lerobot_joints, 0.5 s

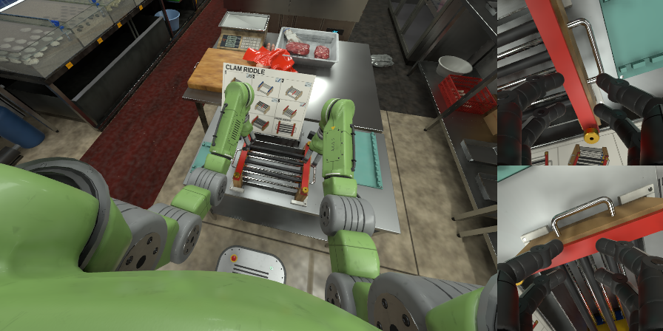R joints -5 2 69 33 132 132 -23, 559 -153 157, -1 0 -100, -94 34 1, 32, tips 18 -24 146, 18 24 146, -18 24 146, -18 -24 146. L joints -5 17 32 67 115 154 8, 569 156 157, 0 0 -100, 36 93 0, 32, tips 19 23 146, 18 -24 146, -18 -24 147, -18 24 146. Torso joints 783. Base. Head 13 60. Camera 100 15 804, 49 11 -87, 23 -97 0
{"right_j1.pos": -5.3, "right_j2.pos": 1.8, "right_j3.pos": 68.9, "right_j4.pos": 33.3, "right_j5.pos": 131.7, "right_j6.pos": 131.9, "right_j7.pos": -22.9, "right_grip.pos": 26, "right_thumb_x.pos": 18.2, "right_thumb_y.pos": -24.3, "right_thumb_z.pos": 146.2, "right_index_x.pos": 18.4, "right_index_y.pos": 24.0, "right_index_z.pos": 146.3, "right_middle_x.pos": -18.4, "right_middle_y.pos": 23.8, "right_middle_z.pos": 146.2, "right_ring_x.pos": -18.4, "right_ring_y.pos": -23.8, "right_ring_z.pos": 146.3, "left_j1.pos": -5.0, "left_j2.pos": 16.5, "left_j3.pos": 31.5, "left_j4.pos": 66.9, "left_j5.pos": 114.6, "left_j6.pos": 153.9, "left_j7.pos": 8.4, "left_grip.pos": 25, "left_thumb_x.pos": 18.8, "left_thumb_y.pos": 23.5, "left_thumb_z.pos": 146.3, "left_index_x.pos": 18.4, "left_index_y.pos": -24.4, "left_index_z.pos": 146.4, "left_middle_x.pos": -18.4, "left_middle_y.pos": -23.7, "left_middle_z.pos": 146.6, "left_ring_x.pos": -18.4, "left_ring_y.pos": 23.8, "left_ring_z.pos": 146.4, "t1.pos": 782.6, "forward.pos": 0.0, "left.pos": 0.0, "turn_left.pos": 0.0, "pan.pos": 13.1, "tilt.pos": 59.9}

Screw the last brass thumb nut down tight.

{"right_j1.pos": -5.2, "right_j2.pos": 14.2, "right_j3.pos": 67.1, "right_j4.pos": 16.5, "right_j5.pos": 138.5, "right_j6.pos": 120.8, "right_j7.pos": -74.4, "right_grip.pos": 26, "right_thumb_x.pos": 18.0, "right_thumb_y.pos": -25.0, "right_thumb_z.pos": 146.5, "right_index_x.pos": 18.4, "right_index_y.pos": 24.7, "right_index_z.pos": 146.2, "right_middle_x.pos": -18.4, "right_middle_y.pos": 23.2, "right_middle_z.pos": 146.3, "right_ring_x.pos": -18.4, "right_ring_y.pos": -23.4, "right_ring_z.pos": 146.3, "left_j1.pos": -4.2, "left_j2.pos": 32.5, "left_j3.pos": 15.0, "left_j4.pos": 64.5, "left_j5.pos": 121.4, "left_j6.pos": 146.1, "left_j7.pos": 70.3, "left_grip.pos": 25, "left_thumb_x.pos": 19.5, "left_thumb_y.pos": 23.4, "left_thumb_z.pos": 146.2, "left_index_x.pos": 18.4, "left_index_y.pos": -24.6, "left_index_z.pos": 146.2, "left_middle_x.pos": -18.4, "left_middle_y.pos": -22.9, "left_middle_z.pos": 146.0, "left_ring_x.pos": -18.4, "left_ring_y.pos": 23.1, "left_ring_z.pos": 145.8, "t1.pos": 777.5, "forward.pos": 0.1, "left.pos": -0.1, "turn_left.pos": 0.0, "pan.pos": 13.0, "tilt.pos": 59.7}
